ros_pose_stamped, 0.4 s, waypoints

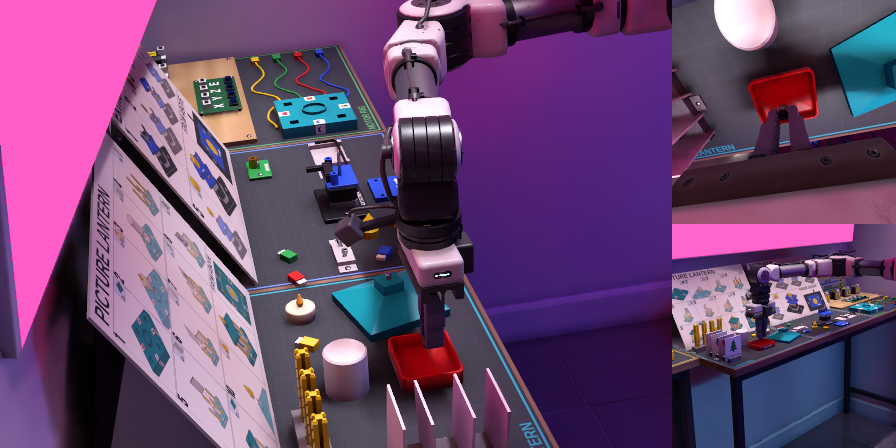R 607 452 53, 0 0 -100, 22 -98 0, 13. Camera 614 1486 763, 8 -87 -48, -100 -5 -7
pose: {position: {x: 0.6067, y: 0.4522, z: 0.0529}, orientation: {x: -0.994, y: -0.110, z: 0.001, w: 0.002}}
gripper: {position: 0.0128}

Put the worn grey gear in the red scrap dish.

pose: {position: {x: 0.6080, y: 0.4468, z: 0.0358}, orientation: {x: -0.995, y: -0.103, z: -0.003, w: -0.001}}
gripper: {position: 0.0000}
